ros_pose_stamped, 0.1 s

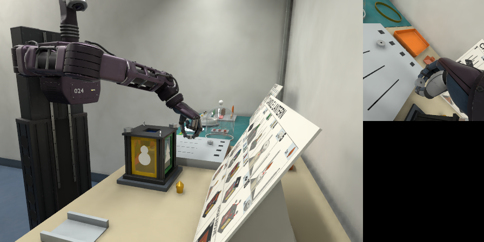R 522 115 81, 0 0 -100, 93 38 0, 18, tips 12 22 104, 21 53 106, 5 53 105, -8 34 52, -17 33 47. Base. Camera 900 -563 287, -51 84 -20, 85 52 2
pose: {position: {x: 0.5220, y: 0.1151, z: 0.0811}, orientation: {x: 0.558, y: 0.830, z: 0.001, w: 0.000}}
gripper: {position: 0.0179}
thumb: {thumb_x: 0.0123, thumb_y: 0.0224, thumb_z: 0.1042}
index: {index_x: 0.0206, index_y: 0.0531, index_z: 0.1056}
middle: {middle_x: 0.0050, middle_y: 0.0527, middle_z: 0.1051}
ring: {ring_x: -0.0082, ring_y: 0.0336, ring_z: 0.0519}
little: {little_x: -0.0171, little_y: 0.0327, little_z: 0.0468}
base: {forward: 0.0000, left: 0.0000, turn_left: 0.000}

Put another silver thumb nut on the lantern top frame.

pose: {position: {x: 0.5055, y: 0.0966, z: 0.1077}, orientation: {x: 0.414, y: 0.910, z: -0.001, w: -0.004}}
gripper: {position: 0.0032}
thumb: {thumb_x: 0.0144, thumb_y: 0.0364, thumb_z: 0.1002}
index: {index_x: 0.0192, index_y: 0.0456, index_z: 0.1026}
middle: {middle_x: 0.0049, middle_y: 0.0471, middle_z: 0.1022}
ring: {ring_x: -0.0083, ring_y: 0.0336, ring_z: 0.0504}
little: {little_x: -0.0171, little_y: 0.0327, little_z: 0.0448}
base: {forward: 0.0000, left: 0.0001, turn_left: 0.000}
